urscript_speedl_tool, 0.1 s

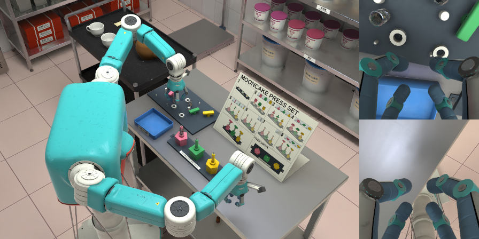R 199 1236 812, -1 100 0, -92 -1 -39, 27, tips 0 -20 123, 20 0 123, 0 20 123, -20 0 123. L -23 1237 1378, 0 100 0, 99 0 13, 34, tips 0 24 123, 24 0 123, 0 -24 123, -24 0 123. Base. Camera 1339, 0 71 71, 100 1 0

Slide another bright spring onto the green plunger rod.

speedl(in_tool([0.000, 0.000, 0.000, 0.00, 0.00, 0.00]), a=5) # right
rq_move(201) # right
set_thumb([0.000, 0.000, 0.000]) # right
set_index([0.000, 0.000, 0.000]) # right
set_middle([0.000, 0.000, 0.000]) # right
set_ring([0.000, 0.000, 0.000]) # right
speedl(in_tool([0.190, 0.007, 0.059, 0.01, -0.02, -0.22]), a=5) # left
rq_move(185) # left
set_thumb([0.000, 0.000, 0.000]) # left
set_index([0.000, 0.000, 0.000]) # left
set_middle([0.000, 0.000, 0.000]) # left
set_ring([0.000, 0.000, 0.000]) # left
set_base([0.000, 0.000, 0.00])
